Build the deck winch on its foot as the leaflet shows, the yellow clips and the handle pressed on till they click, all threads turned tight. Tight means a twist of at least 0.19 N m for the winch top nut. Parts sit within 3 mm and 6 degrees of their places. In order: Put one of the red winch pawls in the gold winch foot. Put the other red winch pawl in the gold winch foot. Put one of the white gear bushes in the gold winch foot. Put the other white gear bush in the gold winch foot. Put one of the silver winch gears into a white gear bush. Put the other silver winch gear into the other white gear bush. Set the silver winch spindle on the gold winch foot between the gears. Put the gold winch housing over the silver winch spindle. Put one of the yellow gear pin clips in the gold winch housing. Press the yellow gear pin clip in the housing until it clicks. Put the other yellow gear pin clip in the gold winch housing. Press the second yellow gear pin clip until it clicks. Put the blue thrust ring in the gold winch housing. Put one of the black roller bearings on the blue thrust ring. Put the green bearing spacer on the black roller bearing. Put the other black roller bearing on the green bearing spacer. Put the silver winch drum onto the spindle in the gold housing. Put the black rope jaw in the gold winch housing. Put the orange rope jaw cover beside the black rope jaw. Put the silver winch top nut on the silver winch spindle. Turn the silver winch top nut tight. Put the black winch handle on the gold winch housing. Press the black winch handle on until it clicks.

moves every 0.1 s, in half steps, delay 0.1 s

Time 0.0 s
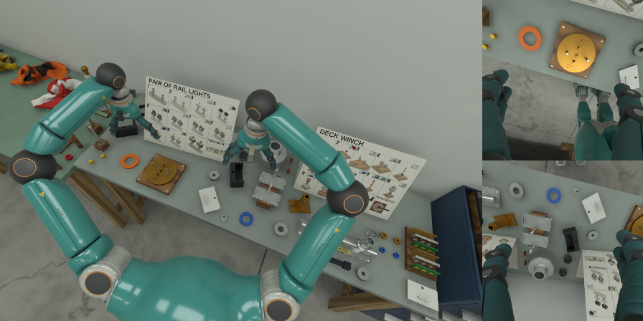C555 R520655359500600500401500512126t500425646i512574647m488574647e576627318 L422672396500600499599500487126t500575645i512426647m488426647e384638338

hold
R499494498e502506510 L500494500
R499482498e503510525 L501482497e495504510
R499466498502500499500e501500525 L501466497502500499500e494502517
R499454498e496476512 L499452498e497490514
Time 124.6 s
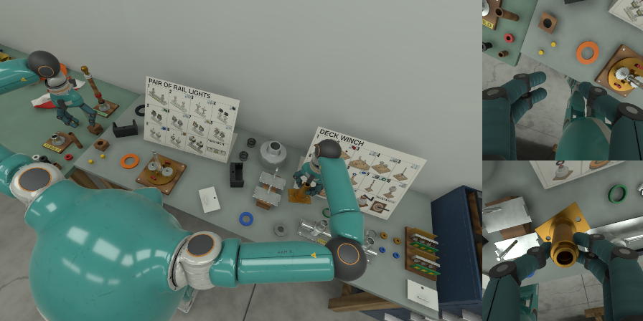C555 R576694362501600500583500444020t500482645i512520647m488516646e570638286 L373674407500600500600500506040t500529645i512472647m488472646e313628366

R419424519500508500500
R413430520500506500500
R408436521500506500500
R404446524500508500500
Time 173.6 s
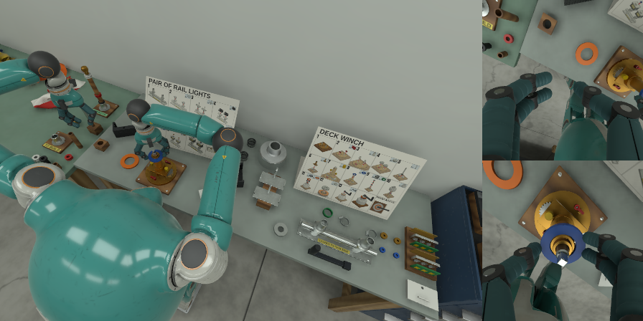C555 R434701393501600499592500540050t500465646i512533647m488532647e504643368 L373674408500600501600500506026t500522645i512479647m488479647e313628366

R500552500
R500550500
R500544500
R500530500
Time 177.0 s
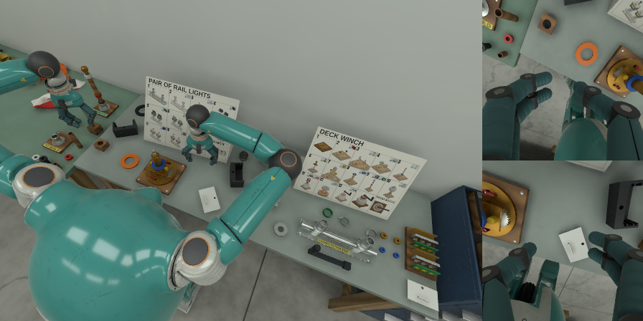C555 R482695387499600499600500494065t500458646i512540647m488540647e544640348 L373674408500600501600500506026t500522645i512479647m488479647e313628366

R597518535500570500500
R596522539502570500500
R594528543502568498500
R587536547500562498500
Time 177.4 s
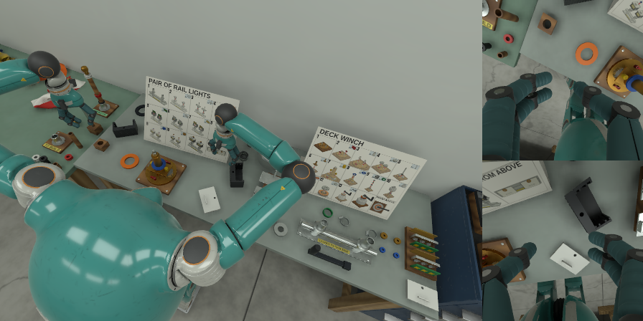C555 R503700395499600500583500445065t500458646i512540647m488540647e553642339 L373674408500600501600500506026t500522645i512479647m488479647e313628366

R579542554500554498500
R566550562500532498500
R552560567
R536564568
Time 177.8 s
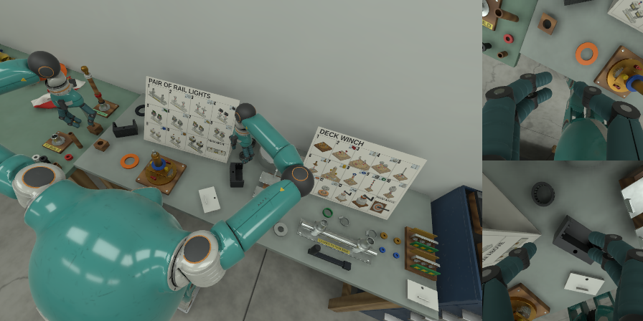C555 R519709407500600499561499421065t500458646i512540647m488540647e554647339 L373674408500600501600500506026t500522645i512479647m488479647e313628366

R526566566
R518558552
R512546535
R505524517
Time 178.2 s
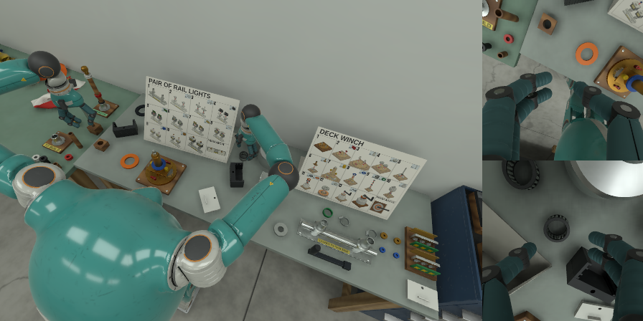C555 R524722419500600499562499421065t500458646i512540647m488540647e547655347 L373674408500600501600500506026t500522645i512479647m488479647e313628366

R501508506
hold
hold
R496512501t500504500i500496500m500496500
R495526503t500505500i500495500m500495500
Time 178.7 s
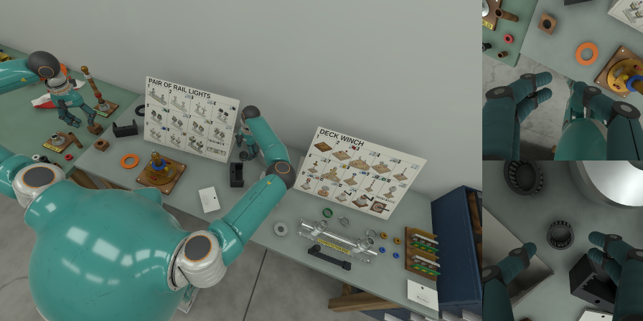C555 R525724421500600500562500422065t500458646i512540647m488540647e545657349 L373674408500600501600500506026t500522645i512479647m488479647e313628366

R495534503i500495500
R498534502t500505500i500495500m500495500
R498530500t500505500i500495500m500495500
R500522500t500502499i500498499m500498499
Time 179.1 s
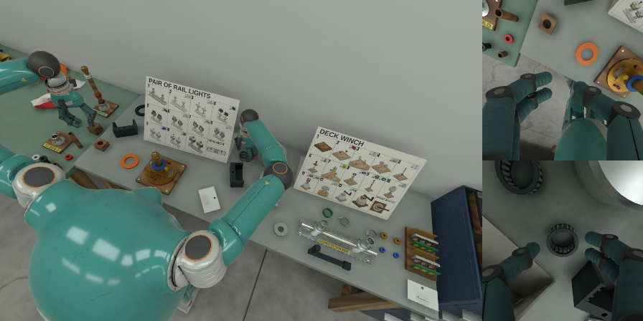C555 R524731421500600500562500422055t500463646i512535647m488536647e544661350 L373674408500600500600500506026t500522645i512479647m488479647e313628366

R500512500t500506498i500495499m500495499
Rt500502500i500499500m500498500
Rt500505500i500497500m500496500
Rt500499501i500501501m500500501
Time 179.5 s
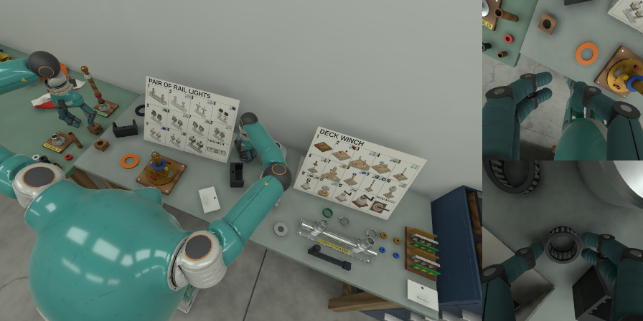C555 R524734421500600500562500422045t500468645i512531646m488531646e544662350 L373674408500600501600500506026t500522645i512479647m488479647e313628366

Rt500503500i500496500m500496500
Rt500505500i500495500m500495500
hold
Rt500505500i500495500m500495500
Rt500499500i500501500m500495500
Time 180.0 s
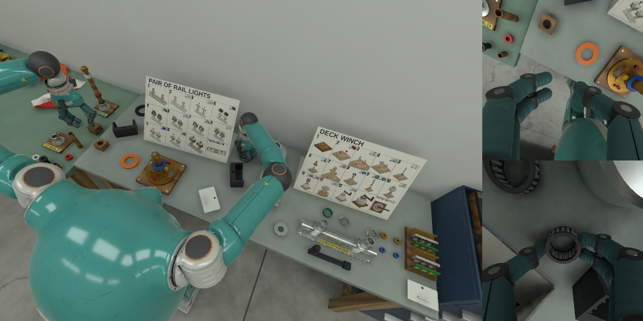C555 R524734421500600500562500422037t500472646i512527647m488526647e544662350 L373674408500600501600500506026t500522645i512479647m488479647e313628366

Rt500501500i500499500m500499500
Rt500505499i500497499m500498499
Rt500508498i500495499m500497499
R500498500t500505498i500497499m500498499
R500482500i500496499m500497499
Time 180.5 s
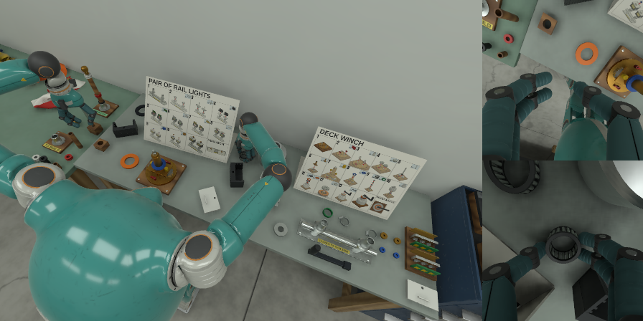C555 R524734421500600500562500422036t500473646i512527647m488525647e544662350 L373674408500600501600500506026t500522645i512479647m488479647e313628366

R500468500t500505499
R500474500
hold
hold
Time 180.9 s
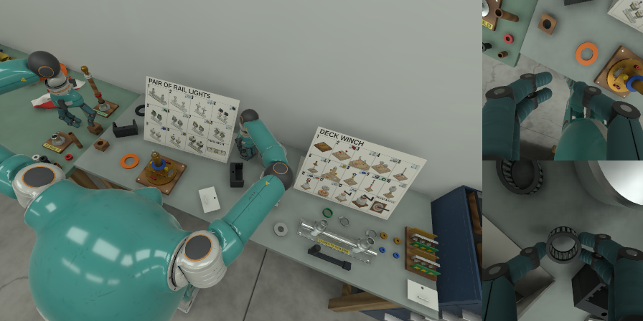C555 R524729421500600500562500422036t500473645i512527647m488525646e544660350 L373674408500600501600500506026t500522645i512479647m488479647e313628366

hold
R496476489
R492450476e522464482
R489426463
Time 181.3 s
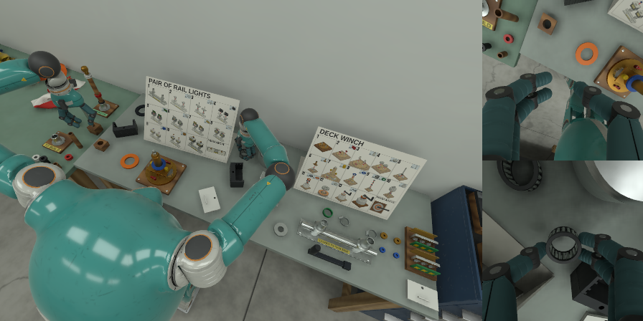C555 R523726420500600500562500422036t500473646i512527647m488525646e545659349 L373674408500600500600500506026t500522645i512479647m488479647e313628366

R484420456
R461422458m500496499
R438434464500498500500i500495499
R418448472500488500500t500506498
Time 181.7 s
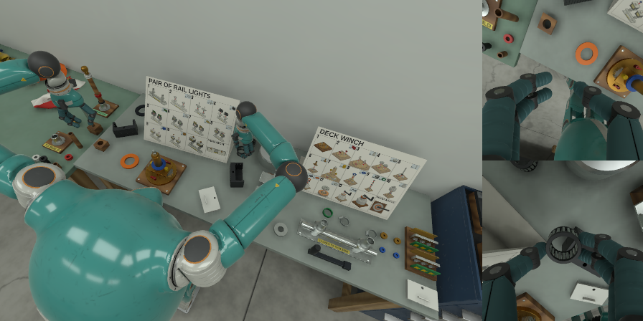C555 R517710411501600500562500422035t500473646i512527647m488525646e550649343 L373674408500600501600500506026t500522645i512479647m488479647e313628366

R407456476500476500500m500495499
R401460477498470500500
R401462477498468500500i500494499
R403462477500468500500
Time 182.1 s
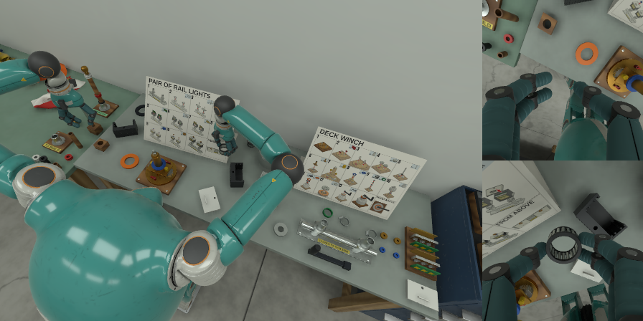C555 R498700405501600501575499434035t500474645i512527647m488525646e547643347 L373674408500600500600500506026t500522645i512479647m488479647e313628366

R403462477500468502500t500504499i500496499m500497499
R403460477500468502500
R401462477500470500500
R398468478500476500500
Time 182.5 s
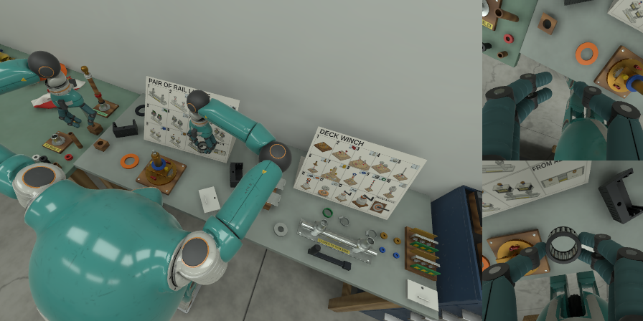C555 R477692400501600501588500453035t500473645i512527647m488525646e538639353 L373674408500600500600500506026t500522645i512479647m488479647e313628366

R398474480500484500500e433476532
R398484482500492500500e427478531
R395492484
R397498484500500502500
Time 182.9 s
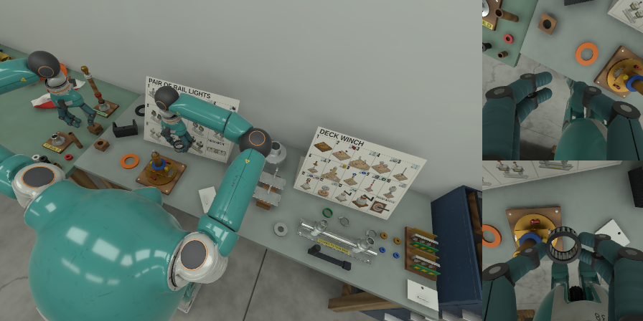C555 R455687396502600501593499463035t500473645i512527647m488525646e523634360 L373674408500600501600500506026t500522645i512479647m488479647e313628366

R403496487500500502500
R419496488
R441498491
R468500496
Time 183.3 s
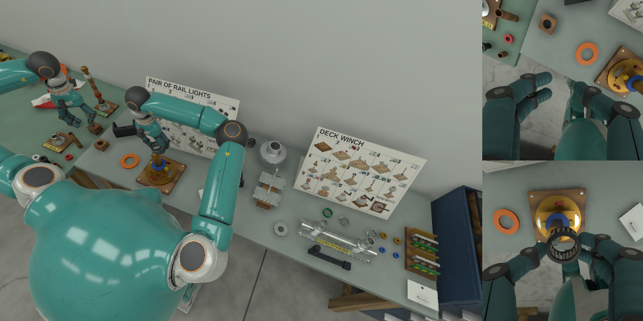C555 R436687393501600501593499463035t500473645i512527647m488525646e507633365 L373674408500600500600500506026t500522645i512479647m488479647e313628366

hold
R500500500
hold
hold
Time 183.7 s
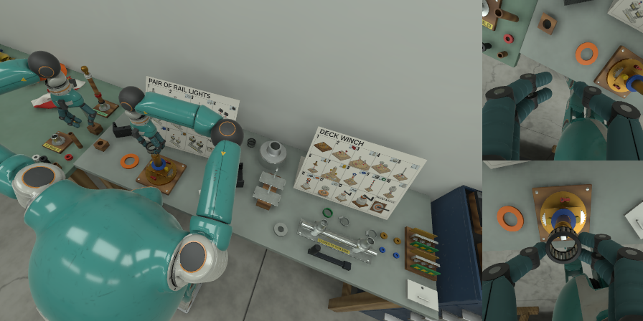C555 R433687392501600501593500463035t500473645i512527647m488525646e503633366 L373674408500600501600500506026t500522645i512479647m488479647e313628366

R502508502
R503516505502500498500
R502528502
R500534500
R500534500
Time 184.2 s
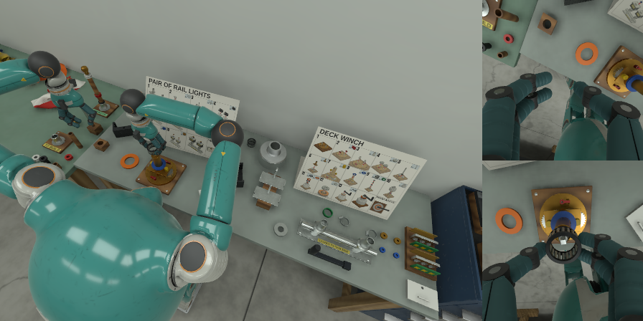C555 R434690393502600502593499463035t500473645i512527647m488525646e503634366 L373674408500600501600500506026t500522645i512479647m488479647e313628366

R500530500
R500522500
R500518500
R500522500
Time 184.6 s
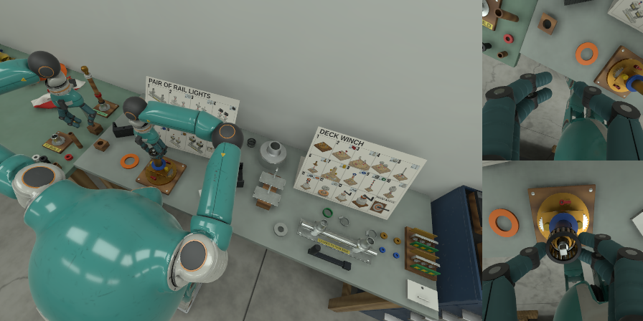C555 R433697393502600502593499463035t500473645i512527647m488525646e504638367 L373674408500600501600500506026t500522645i512479647m488479647e313628366

R500532500
R502544500
R502550500
R500544500
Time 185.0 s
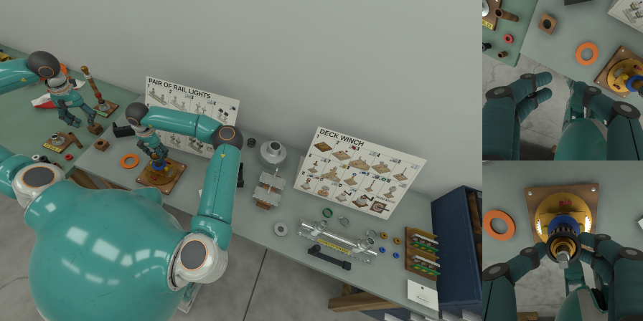C555 R434703393502600502593499463036t500473645i512527646m488525646e504641368 L373674408500600501600500506026t500522645i512479647m488479647e313628366

R500534500
R500524500
R500516500
hold
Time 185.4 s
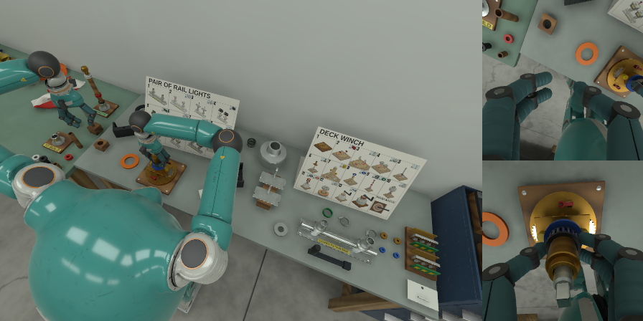C555 R434711393501600502593499463036t500473645i512527646m488525646e504646368 L373674408500600501600500506026t500522645i512479647m488479647e313628366

hold
hold
Rt500502500i500498500m500499500
Rt500499500i500499500m500499500
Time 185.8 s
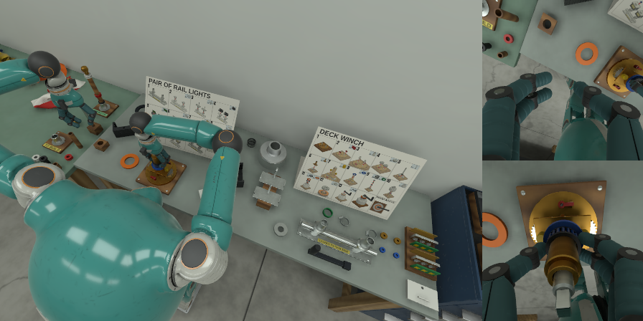C555 R434712393502600502593499463036t500473645i512527646m488525646e504646368 L373674408500600501600500506026t500522645i512479647m488479647e313628366

Rt500499500i500502500m500502500
Rt500497500i500503500m500503500
Rt500497500i500504500m500505500
Rt500495500i500504500m500506500
hold
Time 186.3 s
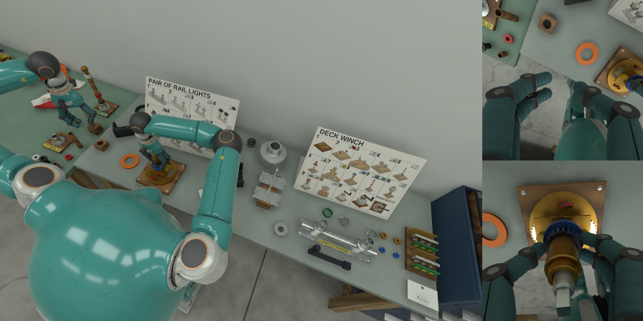C555 R434712393501600502593499463041t500470646i512530647m488528646e504646368 L373674408500600501600500506026t500522645i512479647m488479647e313628366

hold
hold
hold
R500486500
